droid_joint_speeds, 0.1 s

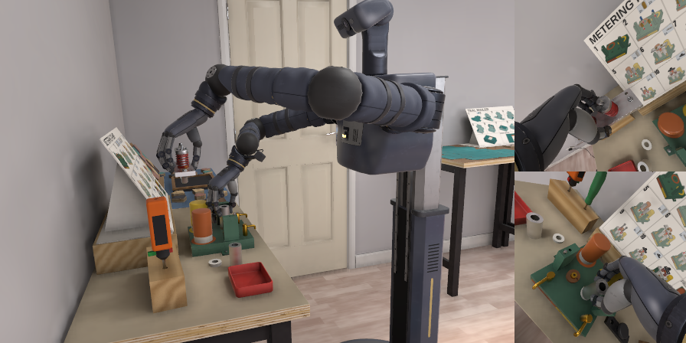R joints 72 41 -87 117 41 -69 64, 509 -83 87, 0 0 -100, 95 32 0, 23, tips 15 27 124, 24 66 126, 6 64 125, -10 41 58, -21 40 53. L joints 99 32 -87 93 66 -80 63, 625 106 273, 0 0 -100, -100 -1 0, 38, tips 15 -21 125, 21 -74 125, 4 -74 125, -12 -74 122, -28 -70 109. Torso joints 736. Base. Camera 644 990 426, -22 -95 -20, -97 23 -5

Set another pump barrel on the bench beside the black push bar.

[0.00, 0.00, 0.00, 0.00, 0.00, 0.00, 0.00, 0.91, 0.000, 0.000, 0.000, 0.000, 0.000, 0.000, 0.000, 0.000, 0.000, 0.000, 0.000, 0.000, 0.000, 0.000, 0.000, 0.00, 0.00, 0.00, 0.00, 0.00, 0.00, 0.00, 0.76, 0.000, 0.000, 0.000, 0.000, 0.000, 0.000, 0.000, 0.000, 0.000, 0.000, 0.000, 0.000, 0.000, 0.000, 0.000, 0.000, 0.000, 0.000, 0.00]
